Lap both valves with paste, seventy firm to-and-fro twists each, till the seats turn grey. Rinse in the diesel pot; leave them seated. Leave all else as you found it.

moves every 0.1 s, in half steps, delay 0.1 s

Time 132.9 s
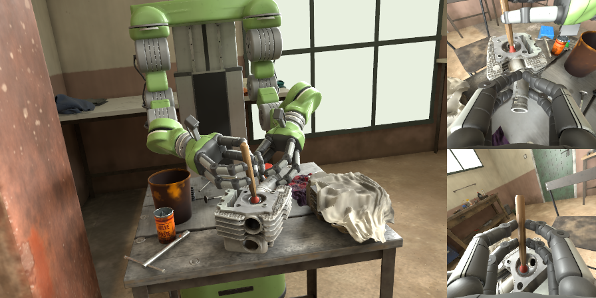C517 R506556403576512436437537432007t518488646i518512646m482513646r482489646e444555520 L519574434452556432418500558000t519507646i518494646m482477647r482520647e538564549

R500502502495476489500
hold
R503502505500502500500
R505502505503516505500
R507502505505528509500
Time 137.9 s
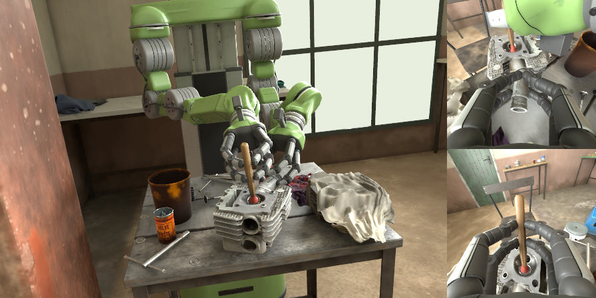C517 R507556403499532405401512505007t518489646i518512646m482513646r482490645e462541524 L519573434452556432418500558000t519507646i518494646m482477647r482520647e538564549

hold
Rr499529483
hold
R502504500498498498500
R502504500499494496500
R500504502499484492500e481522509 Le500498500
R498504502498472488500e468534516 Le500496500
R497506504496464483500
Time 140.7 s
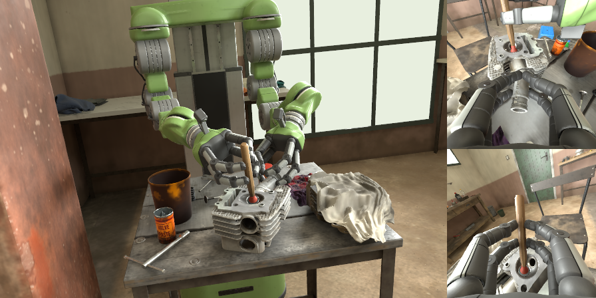C517 R506556403555521419418531452007t518489646i518512646m482513645r482490645e447547526 L519573434452556432418500558000t519507646i518494646m482477647r482520647e538563549

R514504504504548517500
R510504501506550517500
R508504499504548515500
R508502499503540510500i499463474r499528485
R506502501501528506500
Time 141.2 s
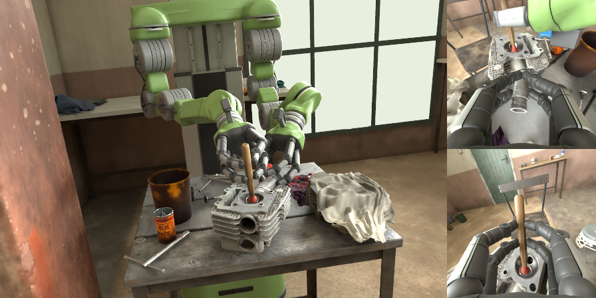C517 R507556403514531406402516491007t518488646i518512646m482513645r482490645e457542526 L519573434452556432418500558000t519507646i518494646m482477647r482520647e538563549

R506502501499516504500
R504502503498502498500
R500504502497490494500
R498504502498478488500
R498504502496466485500
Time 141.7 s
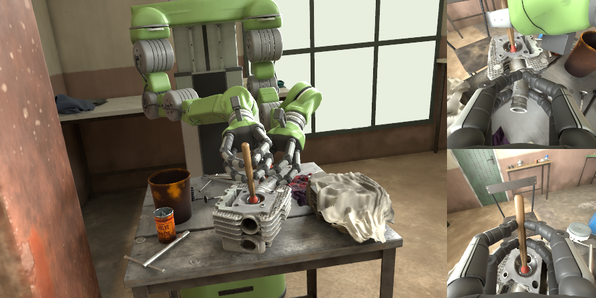C517 R507556403504532405401513500007t518489646i518512646m482513645r482490645e460542525 L519573434452556432418500558000t519507646i518494646m482477647r482520647e538563549

R496506501495456481500
R495506503495452479500
R494506501495456479500
R494506499493458481500t501526485i499463474m499462475r499529484
R496506499495458481500
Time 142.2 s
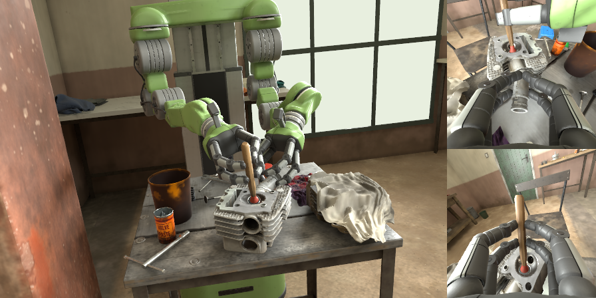C517 R507556403543525413411527463007t518489646i518512646m482513645r482490645e449541528 L519573434452556432418500558000t519507646i518494646m482477647r482520647e538563549

R498506500495452479500
R498506500493450479500i499463474m499462476r499529484
R498504502493454481500
R498502502494464485500
R500502502497474490500
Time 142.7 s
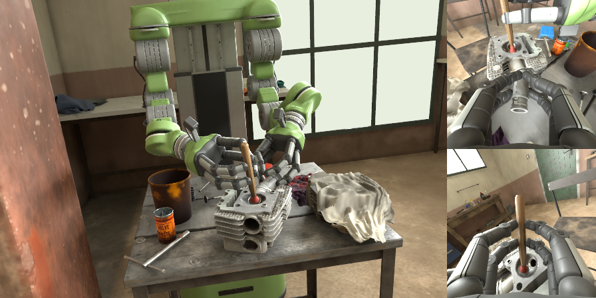C517 R506556403575512435435537433007t519488646i518512645m482513645r482489645e444553518 L519573434452556432418500557000t519507646i518494646m482477647r482520647e538563549

R502502502499486494500
R501500504500500498500
R503500505502512502500
R507500505503524508500
R507502507506536513500
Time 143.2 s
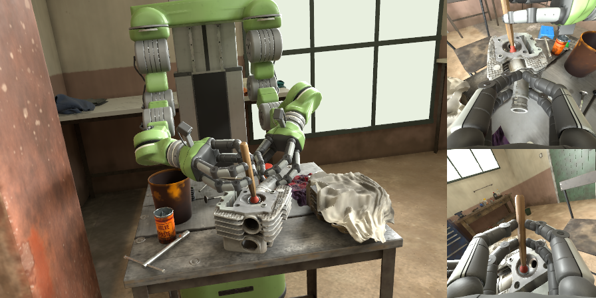C517 R506556403582508444445538425007t519488646i518512645m482513645r482489645e443553515 L519574434452556432418500558000t519507646i518494646m482477647r482520647e538563549

R509502507506544517500t500526485m499463477r499530484
R511502506505548519500
R509502505506548517500
R511502506506546517500
R512502504506546517500
